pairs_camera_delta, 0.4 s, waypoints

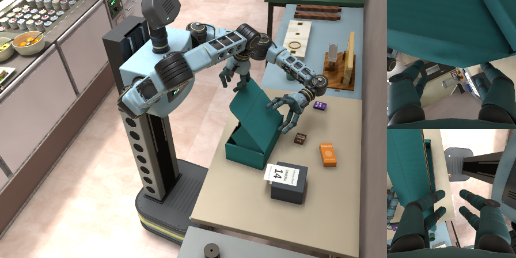R 149 -169 1394, -13 62 77, -88 -43 19, 24, tips 18 -19 130, 19 22 131, -19 23 131, -19 -19 130. L 324 -41 1427, -79 60 -17, 47 75 46, 102, tips 18 61 130, 19 -57 131, -19 -58 131, -19 58 131. Base. Camera 1937, -10 -71 -70

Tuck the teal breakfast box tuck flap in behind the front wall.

R: position x=-17 y=+55 z=+70 rotation rx=-6.4 ry=+9.4 rz=-8.7 grip=+7 thumb thumb_x=+0 thumb_y=-8 thumb_z=+1 index index_x=+0 index_y=+0 index_z=+0 middle middle_x=+0 middle_y=+0 middle_z=+0 ring ring_x=+0 ring_y=-7 ring_z=+1 | L: position x=-5 y=+1 z=+3 rotation rx=-0.9 ry=+5.8 rz=-2.3 grip=-14 thumb thumb_x=+1 thumb_y=-4 thumb_z=+1 index index_x=+0 index_y=+0 index_z=+0 middle middle_x=+0 middle_y=+0 middle_z=+0 ring ring_x=+0 ring_y=+0 ring_z=+0 | base forward=+0 left=+0 turn_left=+0.0
